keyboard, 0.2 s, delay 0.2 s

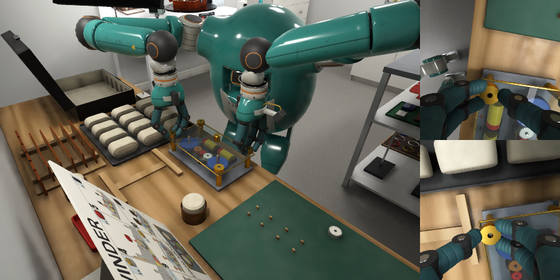R -110 413 642, 1 100 0, 81 -1 58, 13, tips 0 -17 145, 12 14 146, -12 12 146. L 97 410 564, 0 100 1, -68 1 -73, 12, tips 0 17 145, 12 -12 146, -12 -13 146. Base. Camera 1291, 0 57 82, 100 1 0

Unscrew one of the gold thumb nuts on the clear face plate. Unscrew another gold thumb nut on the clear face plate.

R> w1 q25 x13 L> q25 x12
